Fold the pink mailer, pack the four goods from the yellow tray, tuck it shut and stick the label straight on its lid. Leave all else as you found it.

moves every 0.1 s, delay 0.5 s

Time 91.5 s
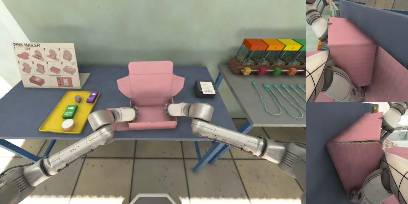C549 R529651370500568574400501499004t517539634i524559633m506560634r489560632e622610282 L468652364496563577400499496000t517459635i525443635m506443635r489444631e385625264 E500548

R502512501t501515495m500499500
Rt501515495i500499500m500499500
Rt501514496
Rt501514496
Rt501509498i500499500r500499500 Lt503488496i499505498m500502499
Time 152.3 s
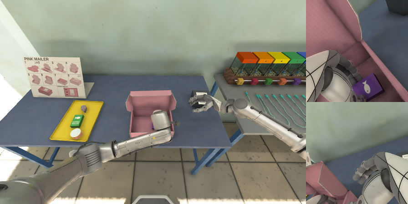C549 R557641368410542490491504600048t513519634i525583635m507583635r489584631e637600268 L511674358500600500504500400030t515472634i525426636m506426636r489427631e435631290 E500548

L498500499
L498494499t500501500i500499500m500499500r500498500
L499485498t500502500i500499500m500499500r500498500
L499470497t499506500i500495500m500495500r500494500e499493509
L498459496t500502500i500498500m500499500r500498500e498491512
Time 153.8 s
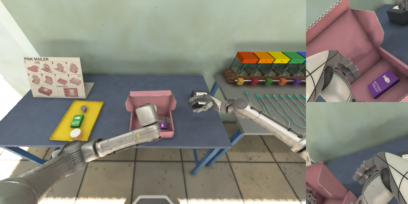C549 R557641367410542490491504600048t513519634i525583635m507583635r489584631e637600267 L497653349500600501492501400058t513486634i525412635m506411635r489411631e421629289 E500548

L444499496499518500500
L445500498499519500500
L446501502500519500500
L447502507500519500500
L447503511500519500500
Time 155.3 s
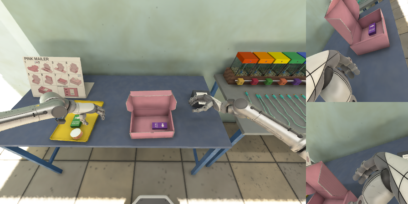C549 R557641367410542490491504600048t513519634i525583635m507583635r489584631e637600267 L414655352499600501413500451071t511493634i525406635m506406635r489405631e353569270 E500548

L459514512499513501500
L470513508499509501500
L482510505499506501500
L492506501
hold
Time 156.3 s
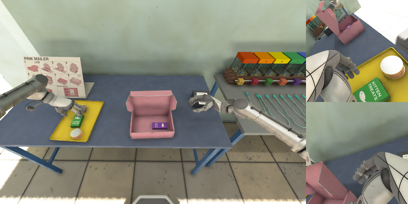C549 R557641367410542490491504600048t513519634i525583635m507583635r489584631e638600267 L375662365501600500400501495071t511493634i525406635m506406635r489405631e367580288 E500548

L502499498
hold
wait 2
L500506499
L500515499
L501522499
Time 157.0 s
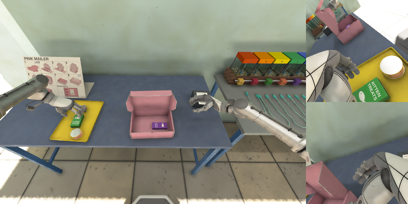C549 R557641367410542490491504600048t513519634i525583635m507583635r489584631e638600267 L376663365500600500400500495071t511493634i525406635m506406635r489405631e366580288 E500548

L501524499t500498500i500502500m500502500r500502500
L501522499t501495500i500505500m500505500r500505500
L501518498t501492500i500509500m500508500r500509500
L501510498t502490500i500510500m500510500r500510500
L500504498t502489500i500511500m500511500r500511500
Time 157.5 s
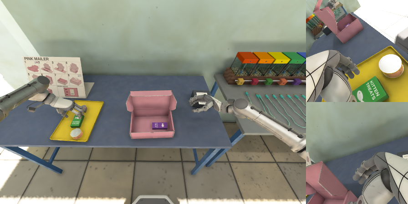C549 R557641367410542490491504600048t513519634i525583635m507583635r489584631e638600267 L376666365500600500400500495071t511493634i525406635m506406635r489405631e368582289 E500548

L500501499t502490500i500510500m500511500r500511500
Lt500499500i500501500m500499500r500501500
Lt500493499i499501499m500499499r500501500
Lt501486498i499503499m500499499r500501500
Lt501486498i499505499m500502499r500501500
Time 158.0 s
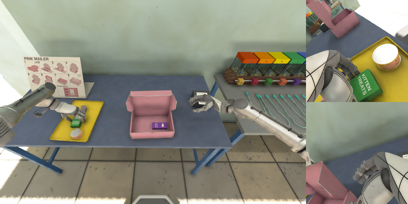C549 R557641367410542490491504600048t513519634i525583635m507583635r489584631e638600267 L376677364501600500400501495055t513486634i525414635m506413635r489413631e374588293 E500548

Lt501486498i500508499m500504499
Lt501487498r500502499
Lt501487498
Lt501487498m500504500
Lt501487498
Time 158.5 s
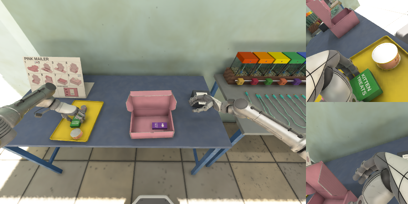C549 R557641367410542490491504600048t513519634i525583635m507583635r489584631e637600267 L375677365500600500400500495051t513484634i525417635m506416635r489417632e374588293 E500548

L501498498t501487499
L501491498t501486498e497493501
L501482499t501486498
L503469498t501486498
L508461496500498500500t501486498
L519462493500495500500t500486498
L531469490500491500500t500486498e478479477
L540479487500487500500t500486498e480480477
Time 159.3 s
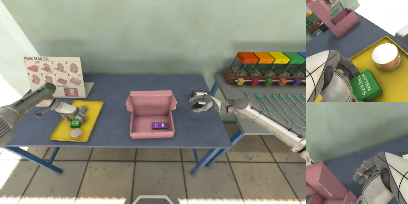C549 R557641367410542490491504600048t513519634i525583635m507583635r489584631e638600267 L376676364500600500400500495050t513483634i525418635m507417635r489417631e373587293 E500548

L544487486500484499500t500486498e484484479
L546493486501482499500t500486498e488488482
L547495486501480499500t500486498e491489486
L547495485500480499500t500486498
L547496485500481499500t500486498
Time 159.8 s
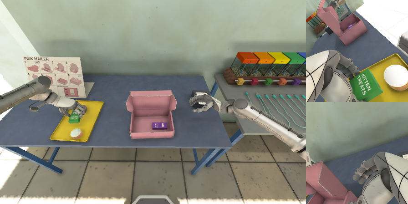C549 R557641367410542490491504600048t513519634i525583635m507583635r489584631e638600267 L383660363499600500401499488049t513483634i525418635m507417635r489417631e362576282 E500548

L548495486501481499500t500486498
L549496486501481499500t500486498
L549496486501481499500t500486498
L547496486501480499500t500486498
L546495486501480499500t500486498
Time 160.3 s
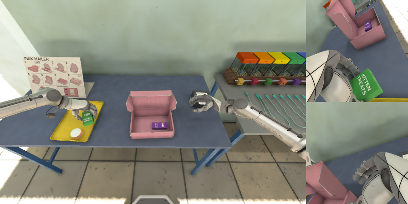C549 R557641367410542490491504600048t513519634i525583635m507583635r489584631e637600267 L407655356498600499410498456049t513483634i525418635m507417635r489417631e355568273 E500548

L546495487501480500500t500486498
L547496489501480500500t500486498
L547497491501480500500t500486498
L547498495500481500500t500487498
L548499498500481500500t500487498
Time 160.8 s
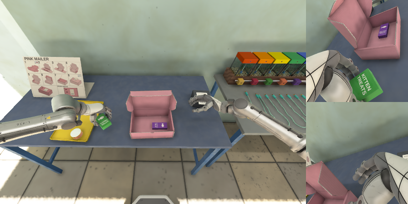C549 R557641367410542490491504600048t513519634i525583635m507583635r489584631e637600267 L432653349499600499431499428049t513483634i525418635m507417635r489417631e356579270 E500548

L548500501500481500500t500486498
L547500503500481501500t500486498
L543500509500482501500t500486498
L537502517500484501500t500487498
L527508524500487500500t500487498
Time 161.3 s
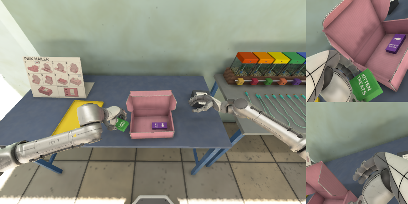C549 R557641368410542490491504600048t513519634i525583635m507583635r489584631e637600267 L457651344500600500462500408049t513483634i525418635m507417635r489417631e371606274 E500548

L517515526500491500500t500486498e530504516
L508527518501495500500t500486498e516504506
L502536508501498500500t500486498e507506496
L499540501t500487498
L498538500t500487498
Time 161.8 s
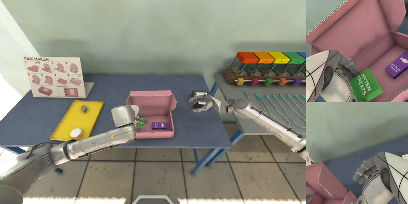C549 R557641367410542490491504600048t513519634i525583635m507583635r489584631e637600267 L480652348500600500495500400049t513483634i525418635m507417635r489417631e400623286 E500548

L498531499t500486498
L499521499t500486498
L499513499t500486498
L499507499t500487498
Lt500487498
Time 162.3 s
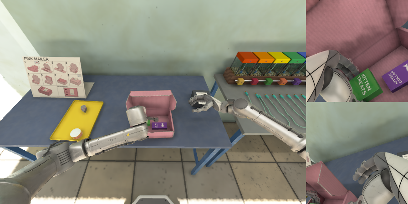C549 R557641367410542490491504600048t513519634i525583635m507583635r489584631e637599267 L485666356500600500505500400049t513483634i525418635m507417635r489417631e410626287 E500548

Lt500487498
Lt500486498
Lt500486498
Lt500486498
Lt500487498
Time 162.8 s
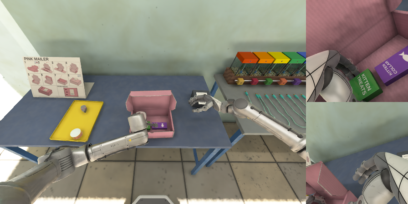C549 R557641367410542490491504600048t513519634i525583635m507583635r489584631e637600267 L485677357500600500504500400049t513483634i525418635m507417635r489417631e411629284 E500548

L498499499t500487498
L497499499t500487498
Lt500486498
Lt500486498
Lt500487498
Lt500487498
Lt500493500i499503500m500502500r500501500
L499500499t500499500i500500501m500501500r500500501
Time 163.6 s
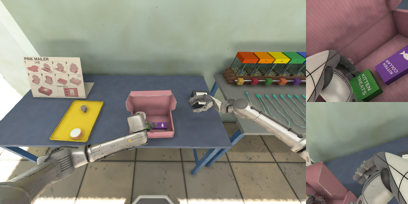C549 R557641367410542490491504600048t513519634i525583635m507583635r489584631e637600267 L484677357500600500504500400050t513483634i525418635m507417635r489417631e410629283 E500548

Lt500501500i500499500m500499500r500499500
hold
L499495499t500501500i500499500m500499500r500499499
L499487499i500499500m500498500r500498500e499495507
L499473499t500503500i500497500m500497500r500497500e497492510
L500459498r500497500e498490513
L498454492t500501500i500497500m500498500r500497500e496491511
L496456484500501500500e494492507
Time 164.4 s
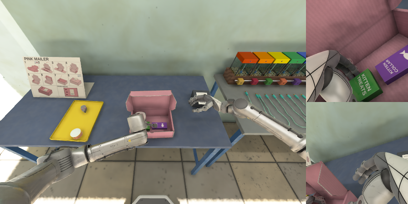C549 R557641367410542490491504600048t513519634i525583635m507583635r489584631e637600267 L484677357500600500504500400053t513485634i525416635m507416635r489416631e410629283 E500548

L490466475500503501500t500499500e487495499
L483478467500505501500e478497489
L472489468499507500500e465495481
L460494477499509500500e454487477
L451498487499510500500e447479474
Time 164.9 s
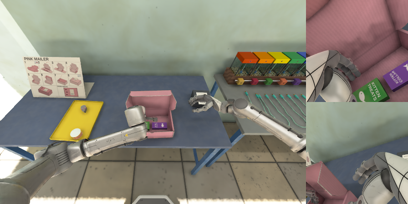C549 R557641367410542490491504600048t513519634i525583635m507583635r489584631e637600267 L484660355500600500504500400059t512488634i525413635m507413635r489412631e408625287 E500548

L446500493499511500500e444471472
L445500499500511500500e446466473
L446500505500511500500e452462477
L449501514500510500500e461460484
L452503523500510500500
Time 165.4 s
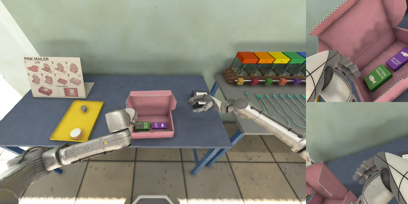C549 R557641367410542490491504600048t513519634i525583635m507583635r489584631e637600267 L471651342500600500492500400058t512487634i525412636m507412635r489411631e393622280 E500548

L454504529500511500500
L454503532500511500500
L454502532500511500500
L454503532500511500500
L455503532501510500500
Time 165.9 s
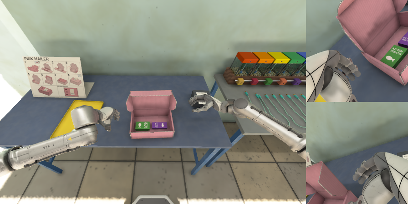C549 R557641368410542490491504600048t513519634i525583635m507583635r489584631e637600268 L443652345499600500472500404058t512487634i525412636m507412635r489411631e367604267 E500548

L455503532501510500500
L455503531500511500500
L454502532500511500500
L454502532500510500500
L455503532500510500500
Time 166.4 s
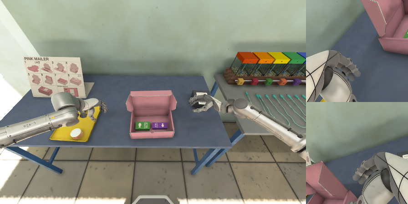C549 R557641368410542490491504600048t513519634i525583635m507583635r489584631e637600267 L419654362499600499453499412058t512487634i525412636m507412635r489411631e358585269 E500548

L458506530501510500500
L461511528501509501500
L468513522500507501500
L478511515500504501500
L487507507500502501500
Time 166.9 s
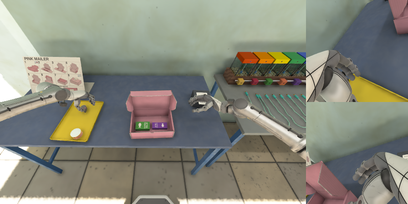C549 R557641367410542490491504600048t513519634i525583635m507583635r489584631e637600267 L394656380500600500437500422058t512487634i525412636m507412635r489411631e359573280 E500548

L495502502
hold
hold
hold
hold
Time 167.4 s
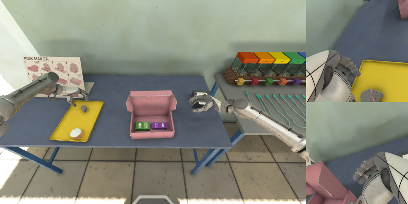C549 R557641367410542490491504600048t513519634i525583635m507583635r489584631e638599267 L377662392501600500428501431058t512487634i525412636m507412635r489411631e372581295 E500548

R500499499
L502499498
hold
hold
hold
L501507498
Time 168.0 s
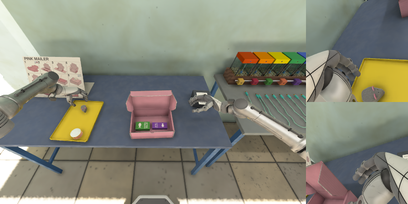C549 R557641367410542490491504600048t513519634i525583635m507583635r489584631e638600267 L377663392500600500427500431058t512487634i525412636m507412635r489411631e374582297 E500548

L501516499
L500523499
L501525499t500498500i500502500m500502500r500502500
L501523498t501494500i500505500m500505500r500505500
L501517498t501491500i500509500m500509500r500508500
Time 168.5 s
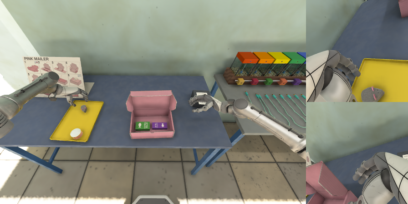C549 R557641367410542490491504600048t513519634i525583635m507583635r489584631e638600267 L377663392500600500427500431058t512487634i525412636m507412635r489411631e374582297 E500548

L501509498t502490500i500510500m500510500r500510500
Lt502490500i500511500m500511500r500511500
L500499498t502491500i500511500m500511500r500511500
Lt500498501i500506500m500501500r500505500
Lt500499499i499501499m500502499r500505500
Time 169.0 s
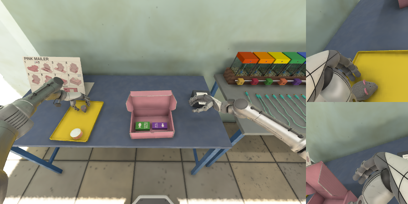C549 R557641367410542490491504600048t513519634i525583635m507583635r489584631e638599267 L377675392500600500427500431052t513483634i525415636m507415635r489414631e383588302 E500548

Lt501493498i499502498m500502498r500503500
Lt501488497i499505498m500504498
Lt501486497i499506499m500504499
Lt501487498i499507499r500501500
Lt501488498m500505499
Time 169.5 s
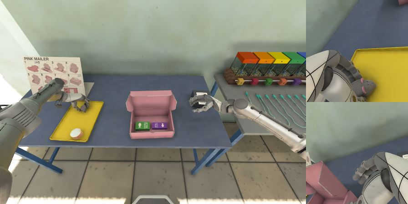C549 R557641367410542490491504600048t513519634i525583635m507583635r489584631e637599267 L377677392500600500427500431034t514477635i525427636m507425636r489428631e387590305 E500548

Lt501488498
Lt501488497
Lt501488497
Lt500488497
L502497497t500488497
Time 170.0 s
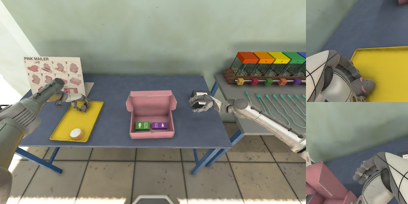C549 R557641367410542490491504600048t513519634i525583635m507583635r489584631e638600267 L377677392500600500427500431032t514474634i525427635m507425636r489432631e387590305 E500548

L502497496t500488498
Lt500488498
Lt500488498
Lt500488497
Lt500488497
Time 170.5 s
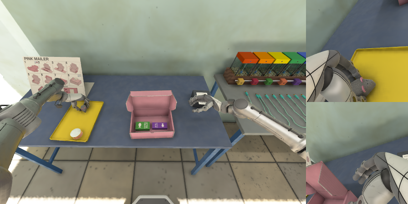C549 R557641367410542490491504600048t513519634i525583635m507583635r489584631e637600267 L377677392500600500427500431032t514474634i525427635m507425636r489432631e387590305 E500548

L501494498t500488497
L501486498t500488497
L502475497t500488497
L504464495t500488498e472480483
L511461490500499500500t500488498e468476478
L522465484500497500500t500488498e468477474
